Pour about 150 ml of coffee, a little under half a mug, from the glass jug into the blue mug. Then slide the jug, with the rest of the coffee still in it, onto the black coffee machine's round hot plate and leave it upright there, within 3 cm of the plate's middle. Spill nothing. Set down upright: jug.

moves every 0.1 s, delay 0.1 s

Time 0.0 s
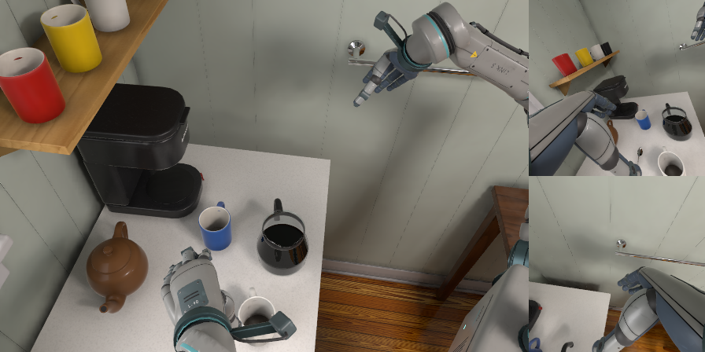C549 R549640431448585497537526589093t515490622i521603619m504605623r487605619l472601598e640638408 L480646325512593536546527416093t515510622i521397619m504395623r487394619l472398598e511666226

hold
Rt507504501i500503499m500501500
Rt534523501i501509496m500510498r500504498
Rt556553489i503523487m500522492r498514493l497504497
Rt551578469i505529479m500531485r497523486l494509493
Rt514586455i504526478m501534477r496528478l491515487
Rt484565462r497520483l492514485
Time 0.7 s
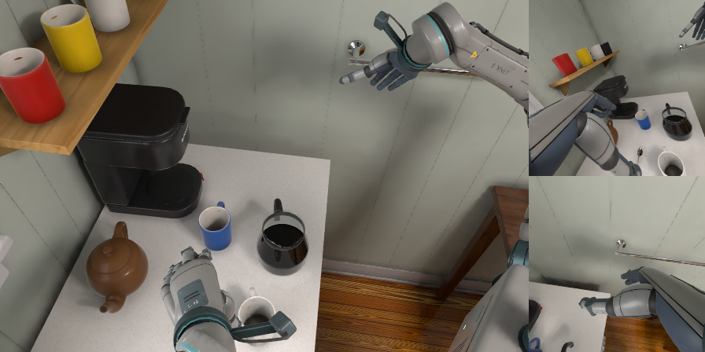C549 R549640431448585497537526589063t579554604i525631603m504633612r485624609l467608594e640638408 L480646325512593536546527416093t515510622i521397619m504395623r487394619l472398598e511666226

Rt480531482i501503497m500510490r498511489l495506494
Rt489509497i500496504m500501498r499505495l498502497
Rt498501500i499484513m500494505r500499501l499499500
Rt502498502i498467515m500472517r501484512l501494505
Rt503496502i498459510m500458517r503463518l503478513
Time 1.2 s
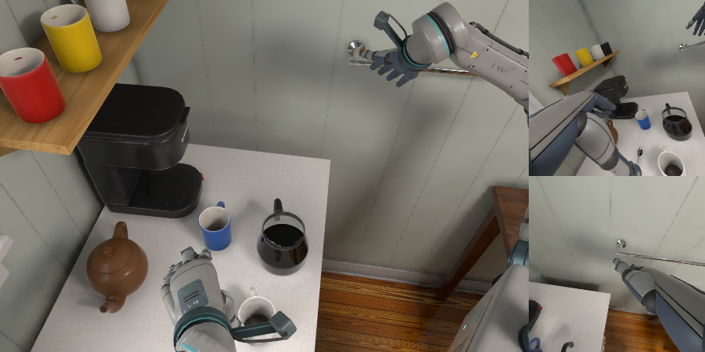C549 R549640431448585497537526589021t561600577i526628604m504644602r483639596l461618584e640638408 L480646325512593536546527416093t515510622i521397619m504395623r487394619l472398598e511666226

Rt502497502i498470504m500460510r503459513l505469511
Rt502497502m500474503r502465504l504471506
Ri499493499m500486500l503482501
Rm500492499r500491498l501491500
Ri500497499r500497499l501494499
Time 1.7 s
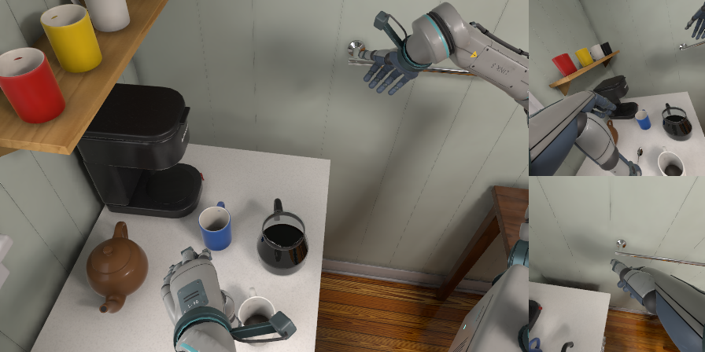C549 R549640431448585497537526589000t564596580i523590610m505596617r486589611l467581597e640638408 L480646325512593536546527416093t515510622i521397619m504395623r487394619l472398598e511666226

R500502500 L500502500
R500508500e500508500 L500508500e500508500
R500515500e500516500 L500515500e500516500
R500522500e500521500 L500522500e500521500
R499526500e501523502 L499526500e501524498
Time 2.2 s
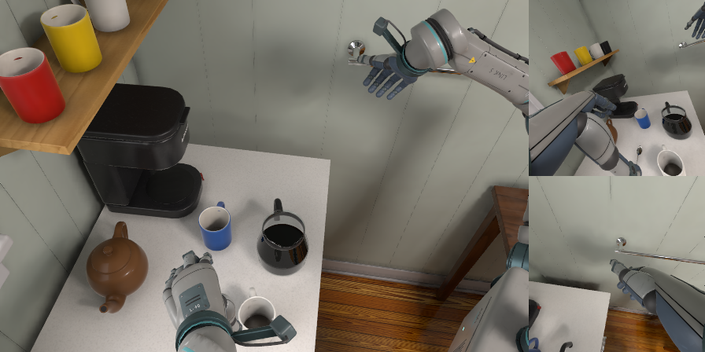C549 R549644431448585497537526589000t564596580i523589610m505593616r486587611l467577596e640644408 L480651325512593536546527416093t515510622i521397619m504395623r487394619l472398598e511672226

R500524500e501522501 L500524500e500523499
R500520500e500520500 L500520500e500520500
R500520500e500521500 L501520500e500520500
R500520500e500520500 L500519500e500520500
R500521500e500520500 L500520500e500520500
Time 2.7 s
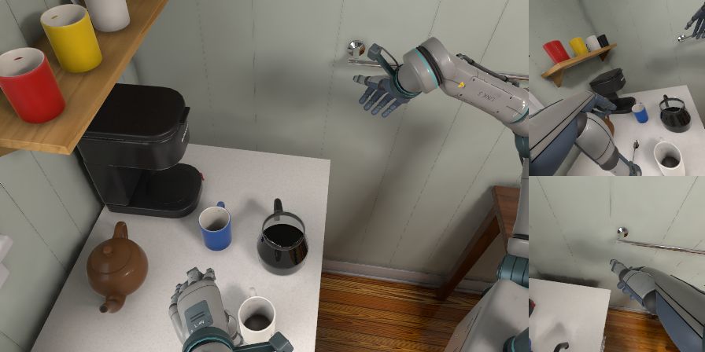C549 R549657431448585497537526589000t564596580i523589610m505593616r486587611l467577596e640655409 L480664325512593536546527416093t515510622i521397619m504395623r487394619l472398598e511684225

R500519500e500520500 L500520500e500519500
R500519500e500520500 L500520500e500520500
R500518500e499518499 L500518500e500519501
R500513500e498516497 L500513500e499516503
R500506500
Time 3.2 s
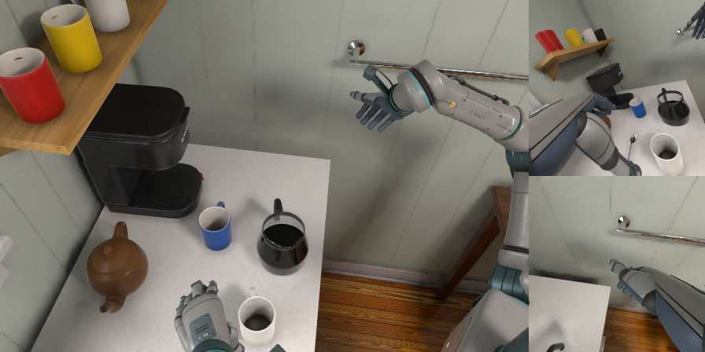C549 R549668431448585497537526589000t564596580i523589610m505593616r486587611l467577596e640666408 L480674325512593536547527416093t515510622i521397619m504395623r487394619l472398598e511694226

L500501500
hold
hold
hold
R498503500499500502500i499485497m500484497r501485497l502488498
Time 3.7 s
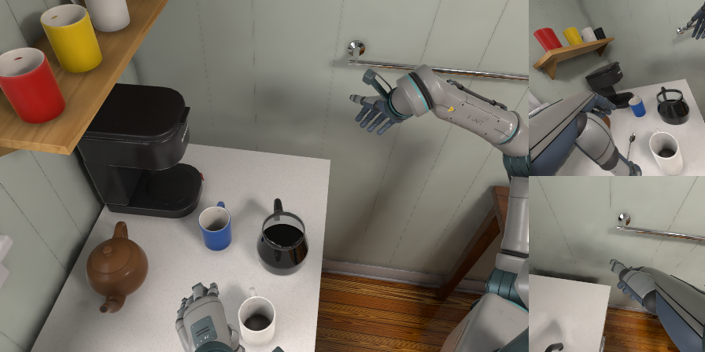C549 R549668431448585497537526589000t564596580i523589610m505593616r486587611l467577596e640666408 L480675325512593536546527416093t515510622i521397619m504395623r487394619l472398598e511695226

R497505499498499505500i498467488m500464486r502465487l504472489
R496508498496498510500i499468486m500465484r502467485l504473488
R494511497495497513500i500497499m501496499r501496498l500497499
R493512497495497515500t499501499i500498498m501498498r501498498l500499499
R491513497495497517500t497502499i500497498m501497497r500497498l500498499
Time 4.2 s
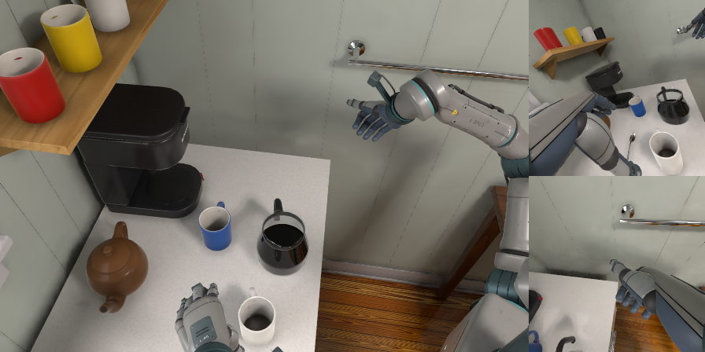C549 R546672430435576490529536589000t564596580i522562602m505563607r488559601l471554589e644676414 L480675325512593536546527416093t515510622i521397619m504395623r487394619l472398598e511695226

R489513498496496518500t497502499i500495497m500495496r500496497l500498498
R486514499497496519500t496502499i500495496m500495495r500496496l500497498
R484514501497496519500i500495495m500495495r500496496l500498498
R481514502498496518500t496501499
R478515503500496518500t496501499i500497496m500496496r500497497
